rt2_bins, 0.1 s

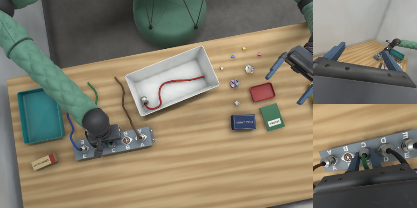R 797 -583 65, 38 -4 -93, -15 -99 -2, 30. L 826 13 344, 51 -86 -7, -86 -51 3, 110. Camera 821 -399 1105, -11 4 -99, 34 94 0

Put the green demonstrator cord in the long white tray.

0 127 127 129 132 128 128 255 128 127 128 128 128 128 0
